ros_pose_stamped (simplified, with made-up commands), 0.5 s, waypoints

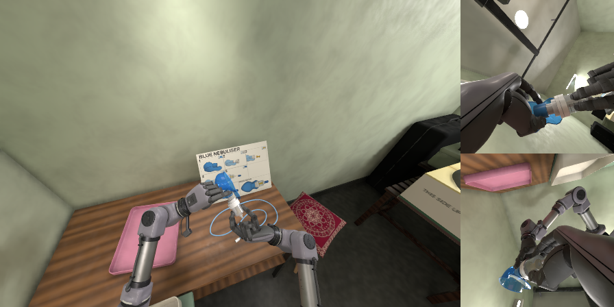R 539 10 278, 52 57 63, -62 76 -19, 27, tips 13 26 124, 22 66 125, 5 69 125, -12 43 56, -28 40 51. L 576 58 330, 59 -79 -19, 21 37 -90, 11, tips 14 -27 124, 22 -62 125, 5 -45 63, -12 -43 55, -28 -41 51. Base. Head 6 40. Camera 245 9 793, 76 8 -64, 10 -99 0
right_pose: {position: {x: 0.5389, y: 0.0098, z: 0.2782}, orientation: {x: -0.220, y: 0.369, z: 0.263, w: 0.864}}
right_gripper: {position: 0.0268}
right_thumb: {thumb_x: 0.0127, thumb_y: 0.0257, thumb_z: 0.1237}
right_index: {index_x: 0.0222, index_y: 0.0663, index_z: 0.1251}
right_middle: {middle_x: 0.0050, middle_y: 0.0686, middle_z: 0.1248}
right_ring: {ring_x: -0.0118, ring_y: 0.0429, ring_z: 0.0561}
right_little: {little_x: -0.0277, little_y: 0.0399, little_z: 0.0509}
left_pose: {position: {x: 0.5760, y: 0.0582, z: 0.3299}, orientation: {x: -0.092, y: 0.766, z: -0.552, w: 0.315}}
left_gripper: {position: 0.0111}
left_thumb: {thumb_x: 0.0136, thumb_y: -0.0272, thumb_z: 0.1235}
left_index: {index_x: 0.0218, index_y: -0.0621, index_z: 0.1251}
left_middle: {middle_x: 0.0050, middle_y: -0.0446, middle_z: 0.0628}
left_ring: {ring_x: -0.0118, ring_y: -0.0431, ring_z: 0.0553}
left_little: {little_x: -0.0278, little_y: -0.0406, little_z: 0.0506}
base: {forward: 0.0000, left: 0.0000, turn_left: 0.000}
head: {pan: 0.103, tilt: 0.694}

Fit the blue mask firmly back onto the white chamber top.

right_pose: {position: {x: 0.5431, y: 0.0150, z: 0.2823}, orientation: {x: -0.220, y: 0.369, z: 0.263, w: 0.864}}
right_gripper: {position: 0.0119}
right_thumb: {thumb_x: 0.0206, thumb_y: 0.0688, thumb_z: 0.1026}
right_index: {index_x: 0.0202, index_y: 0.0442, index_z: 0.1174}
right_middle: {middle_x: 0.0050, middle_y: 0.0461, middle_z: 0.1146}
right_ring: {ring_x: -0.0116, ring_y: 0.0426, ring_z: 0.0561}
right_little: {little_x: -0.0275, little_y: 0.0400, little_z: 0.0508}
left_pose: {position: {x: 0.5760, y: 0.0582, z: 0.3300}, orientation: {x: -0.092, y: 0.766, z: -0.552, w: 0.315}}
left_gripper: {position: 0.0001}
left_thumb: {thumb_x: 0.0216, thumb_y: -0.0682, thumb_z: 0.1035}
left_index: {index_x: 0.0188, index_y: -0.0250, index_z: 0.1031}
left_middle: {middle_x: 0.0050, middle_y: -0.0446, middle_z: 0.0627}
left_ring: {ring_x: -0.0117, ring_y: -0.0432, ring_z: 0.0552}
left_little: {little_x: -0.0275, little_y: -0.0402, little_z: 0.0510}
base: {forward: 0.0001, left: 0.0001, turn_left: 0.000}
head: {pan: 0.101, tilt: 0.694}
